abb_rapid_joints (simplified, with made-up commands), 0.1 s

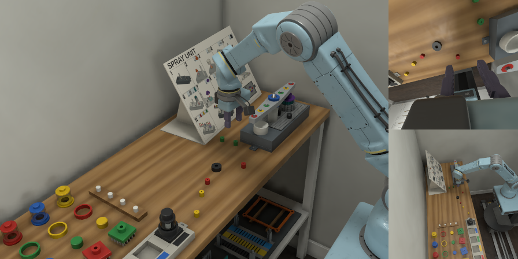R joints -11 36 -28 96 4 61 -35, 584 -76 143, 1 -1 -100, -11 -99 0, 42. Torso joints 481. Base. Camera -19 835 807, 53 -66 -53, -79 -61 -4
MoveAbsJ [-10.7,35.8,-28.0,96.5,3.7,61.0,-34.9], v10, fine, tool0;
g_MoveTo 41.6;
Set_torso [481.1];
Set_base [0.0,0.0,0.0];

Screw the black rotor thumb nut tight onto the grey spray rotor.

MoveAbsJ [-13.4,37.5,-26.1,98.4,6.0,56.3,-38.9], v300, fine, tool0;
Set_base [0.0,-0.1,0.0];
